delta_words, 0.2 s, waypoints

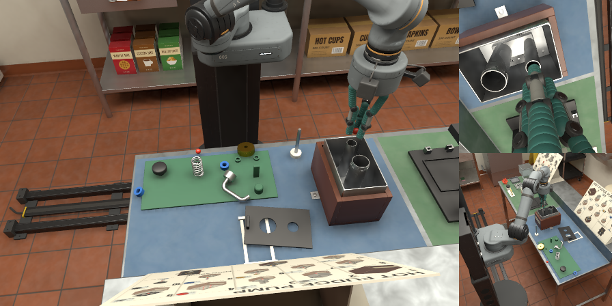R 278 586 582, 0 100 0, -51 0 86, 14. Base. Camera 1571, -3 75 66, 100 3 0

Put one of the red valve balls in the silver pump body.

R left 2 down 14 near 1 cw 1 close 9 B500499500
